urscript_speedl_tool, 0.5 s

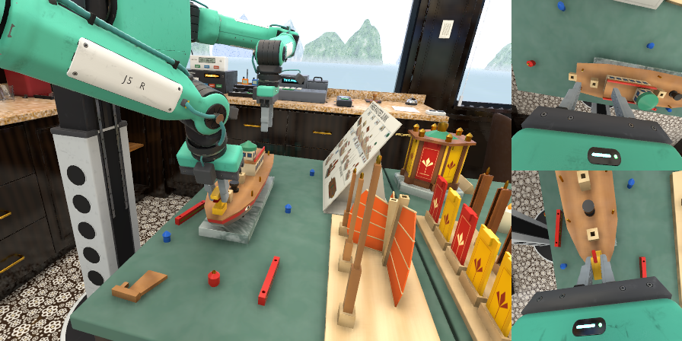R -64 270 544, 9 92 39, 98 -1 -22, 15. L 43 201 902, 1 100 0, -23 0 -97, 59. Base. Camera 1200, 2 36 93, 100 -4 0

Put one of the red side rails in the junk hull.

speedl(in_tool([-0.001, 0.000, 0.000, -0.01, 0.00, 0.00]), a=5) # right
rq_move(192) # right
speedl(in_tool([0.000, 0.000, 0.000, 0.00, 0.00, 0.00]), a=5) # left
rq_move(117) # left
set_base([0.000, 0.000, 0.000])
